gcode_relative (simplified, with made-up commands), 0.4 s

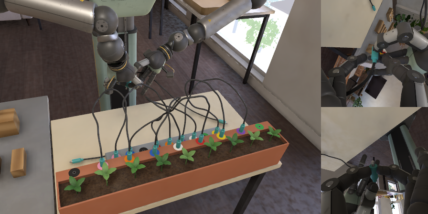R 419 -77 164, -38 30 -88, -64 -77 1, 6, tips 0 -14 128, 23 78 145, 0 10 130, -23 82 144. L 408 -58 180, 26 -87 -42, 38 -31 87, 27, tips 0 23 145, 23 -103 129, 0 -21 147, -23 -102 129. Base. Camera 1162 -278 711, -70 32 -64, 36 93 7

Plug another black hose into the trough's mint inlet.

T1 G91 G1 X0.0 Y0.0 Z0.0 A0.0 B0.0 C0.0 S0.0
T2 G91 G1 X1.5 Y-5.2 Z-2.6 A0.0 B0.0 C0.0 S26.2
